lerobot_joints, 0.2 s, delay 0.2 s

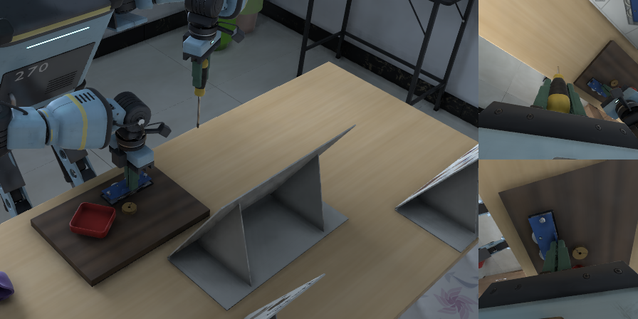R joints 120 15 -100 98 88 -81 -7, 467 -15 834, 0 -1 -100, 100 0 0, 2. L joints 133 51 -82 117 -74 102 90, 436 222 1023, 1 0 -100, 37 -93 1, 29. Torso joints 370. Base. Camera 1439 -730 1895, -52 58 -63, 70 71 8
{"right_j1.pos": 119.6, "right_j2.pos": 15.1, "right_j3.pos": -99.7, "right_j4.pos": 97.8, "right_j5.pos": 88.3, "right_j6.pos": -81.0, "right_j7.pos": -6.9, "right_grip.pos": 2, "left_j1.pos": 132.6, "left_j2.pos": 50.5, "left_j3.pos": -81.6, "left_j4.pos": 116.6, "left_j5.pos": -74.4, "left_j6.pos": 102.1, "left_j7.pos": 90.3, "left_grip.pos": 26, "t1.pos": 369.6, "forward.pos": 0.0, "left.pos": 0.0, "turn_left.pos": 0.0}

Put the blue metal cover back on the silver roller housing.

{"right_j1.pos": 119.5, "right_j2.pos": 15.0, "right_j3.pos": -99.7, "right_j4.pos": 97.8, "right_j5.pos": 88.2, "right_j6.pos": -80.9, "right_j7.pos": -6.9, "right_grip.pos": 16, "left_j1.pos": 132.6, "left_j2.pos": 50.5, "left_j3.pos": -81.6, "left_j4.pos": 116.6, "left_j5.pos": -74.4, "left_j6.pos": 102.1, "left_j7.pos": 90.3, "left_grip.pos": 0, "t1.pos": 369.6, "forward.pos": 0.0, "left.pos": -0.1, "turn_left.pos": 0.0}
